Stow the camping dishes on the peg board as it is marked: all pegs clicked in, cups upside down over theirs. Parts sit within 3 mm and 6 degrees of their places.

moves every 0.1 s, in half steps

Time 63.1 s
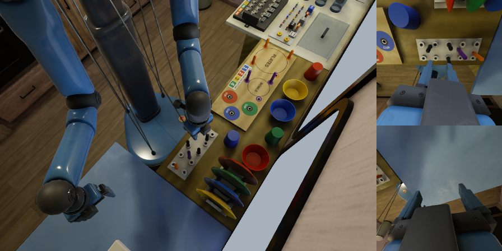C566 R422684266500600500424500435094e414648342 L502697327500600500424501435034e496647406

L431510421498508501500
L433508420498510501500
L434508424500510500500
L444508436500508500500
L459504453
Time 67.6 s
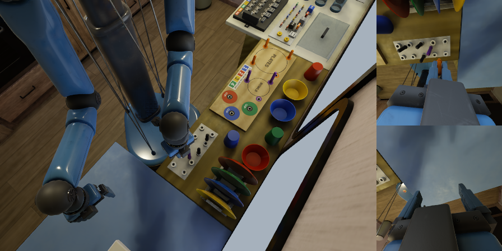C566 R422684265500600500424500435094e414648342 L489687310500600499420499440012e492640390

L579492572502492499500
L579502572502492499500
L579502572499492498500
L579502572499492498500
L579502572502492499500
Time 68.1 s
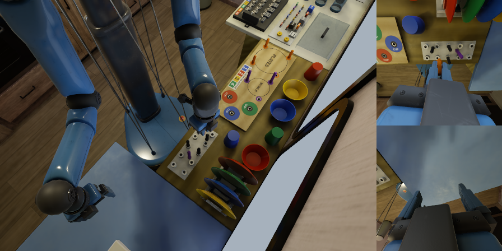C566 R422684266500600500424500435094e414648342 L509686328500600499424499435012e498647407

L581500572502490499500
L579500572502490499500
L579502572502492499500
L579502572499492498500
L581500572499492498500
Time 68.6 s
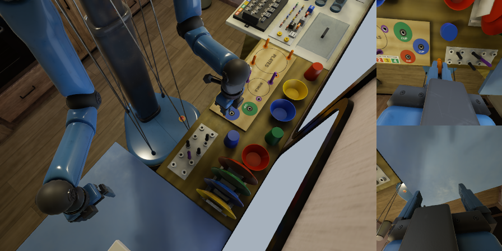C566 R422684266500600500424500435094e414648342 L533686350500600499431499428012e499649419

L579500572502492499500
L579500572502492499500
L581500570501492498500
L581500570501490498500
L581502572502490499500
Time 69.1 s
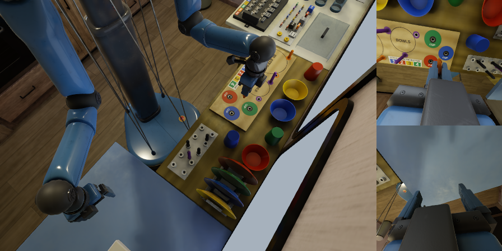C566 R422684266500600500424500435094e414648342 L553686367500600499436499423012e501650424

L582502574502492499500
L581500572502492499500
L581500572500492500500
L581500572499492498500
L581500572501492498500
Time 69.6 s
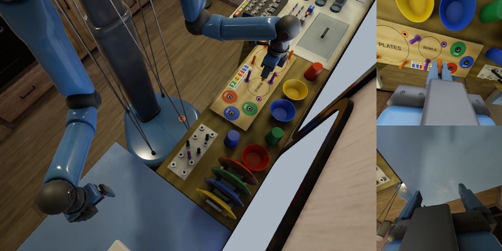C566 R422684266500600500424500435094e414648342 L577686390499600499443499418012e508649424

L581500572502492499500
L581502572502492499500
L579510570501490498500
L570536560501492498500
L556560549500494500500
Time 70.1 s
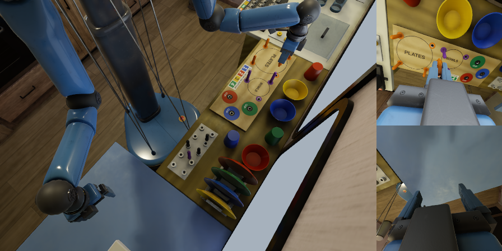C566 R422684266500600500424500435094e414648342 L596688407500600500449500414012e521646425

L535578530
L515584510
L504570501501500498500
L500546500
L498522499
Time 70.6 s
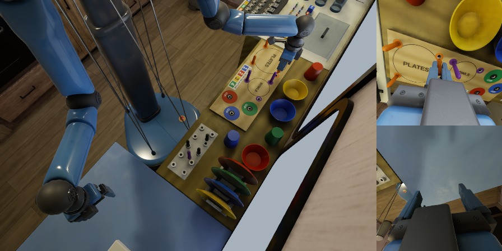C566 R422684266500600500424500435094e414648342 L603708413500600500451500413012e524645426

hold
L500502500
hold
hold
L500498500
hold
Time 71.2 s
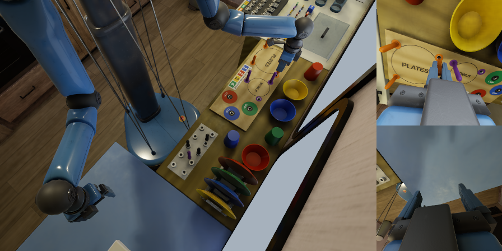C566 R422684266500600500424500435094e414648342 L603710413500600500451500413012e524645426

hold
L500506500
L500514500
L500516500
L500518500
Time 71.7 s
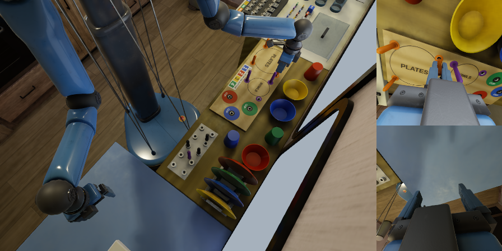C566 R422684266500600500424500435094e414648342 L603712413500600500451500413012e524645426

L496518501
L494518502
L492528502
L490536503
L486542502
